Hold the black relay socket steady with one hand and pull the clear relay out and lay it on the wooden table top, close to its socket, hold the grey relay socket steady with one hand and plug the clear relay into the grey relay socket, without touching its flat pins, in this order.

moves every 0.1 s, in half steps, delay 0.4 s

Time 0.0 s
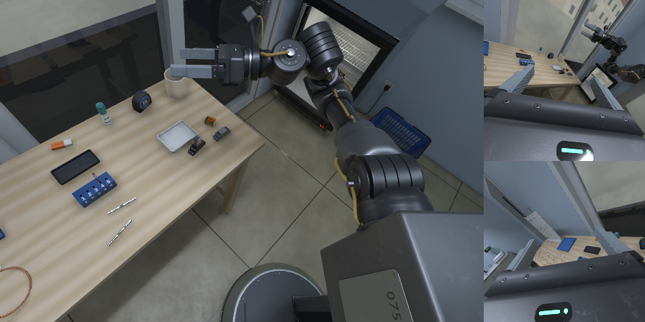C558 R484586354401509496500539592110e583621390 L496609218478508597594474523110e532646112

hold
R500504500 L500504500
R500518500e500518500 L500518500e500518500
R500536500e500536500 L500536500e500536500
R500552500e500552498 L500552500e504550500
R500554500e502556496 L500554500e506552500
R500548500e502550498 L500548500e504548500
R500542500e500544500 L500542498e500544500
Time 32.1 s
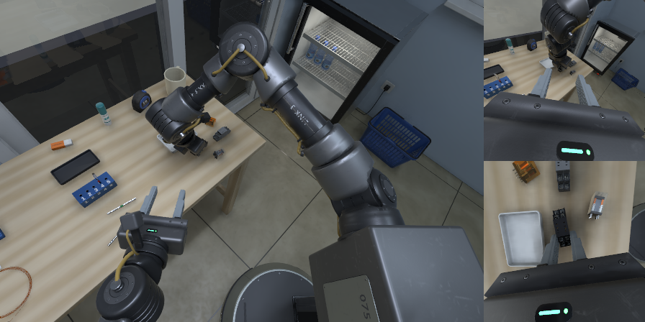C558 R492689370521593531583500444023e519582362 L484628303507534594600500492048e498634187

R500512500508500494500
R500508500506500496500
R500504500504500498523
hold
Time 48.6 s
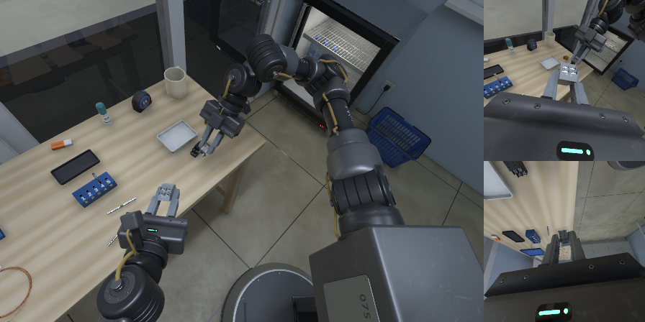C558 R499649343467584457584506447020e574607393 L484628303507534594600500492023e498633187

R467416437516466491500e439348417
R469420437514468491500e446354402
R473440439512474493500e456386408
R478466443510482494500e463430428
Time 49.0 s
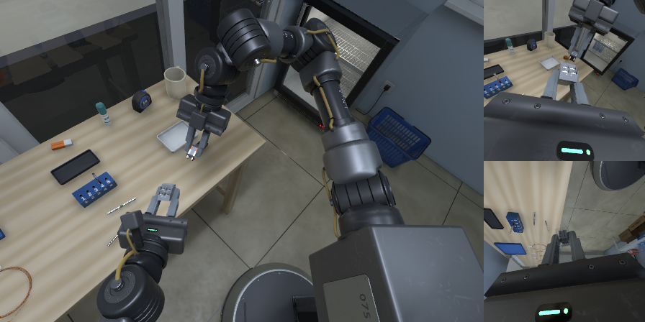C558 R492632330484590460595504469020e555579383 L484628303507534594600500492023e498634187

R488490455504490498500
R495504472500496500500
R501508488
hold
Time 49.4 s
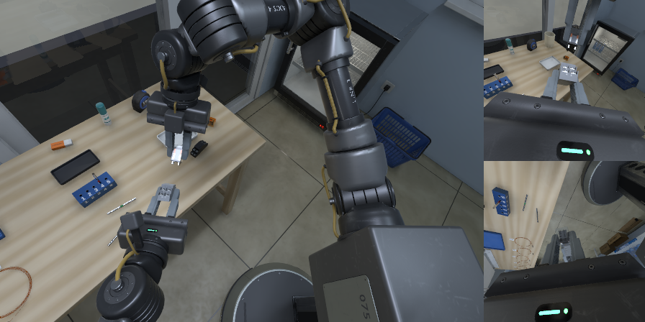C558 R486618317497595468599500490020e545556365 L484628302507534594600500492023e498634187

hold
R500498498
hold
R500500498
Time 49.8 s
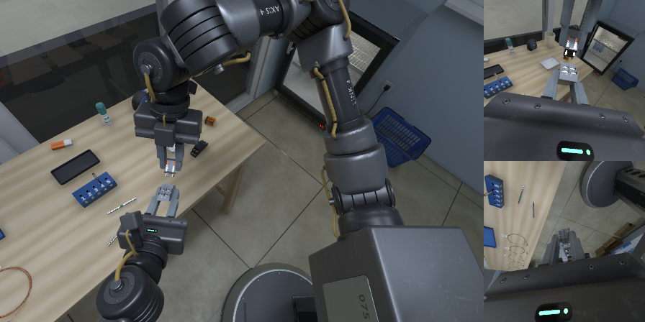C558 R485619312499595469600499493020e543555363 L484628303507534594600500492023e498634187

R500504494
R501508488
R499508486
R499506488
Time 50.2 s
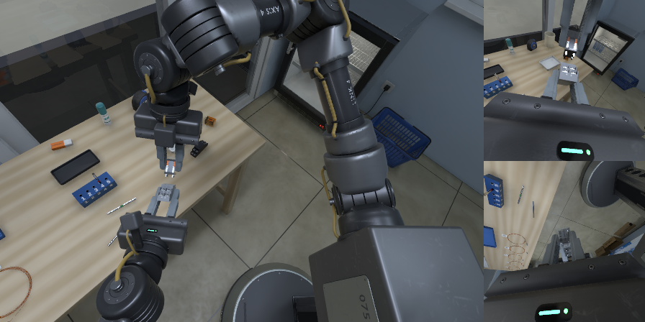C558 R485618312499595469600499493020e543555363 L484628303507534594600500492023e497634187

R500504490
R500504492
R500502494
R500500494
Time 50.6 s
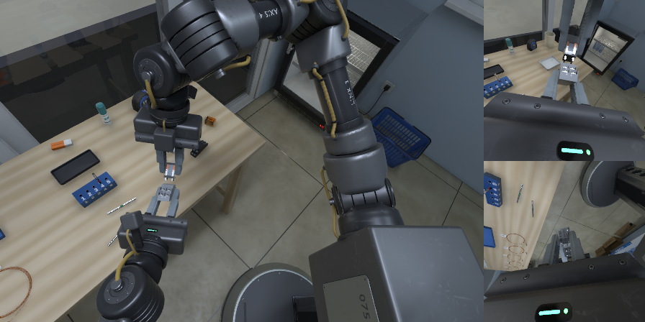C558 R485620310499595469600499493020e542556363 L484628303507534594600500492023e498634187

R500502496
R500504496 L502498504
R500504496498500500500 L502496508
R500504494 L502494510
